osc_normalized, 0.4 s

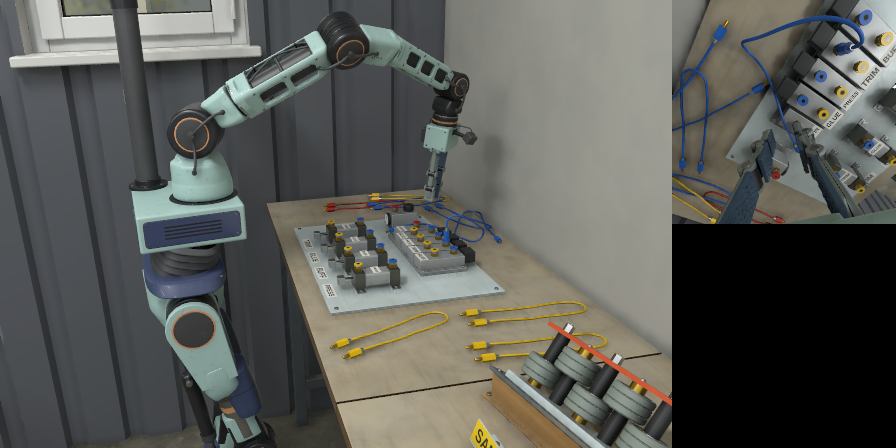R 623 47 990, -10 11 -99, -75 -66 0, 28. Base. Camera -121 -1340 1454, 31 89 -33, 94 -33 -3

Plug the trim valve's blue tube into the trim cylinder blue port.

[-0.028, 0.043, -0.326, 0.000, -0.006, 0.067, 0.59, 0.000, 0.000, 0.000]
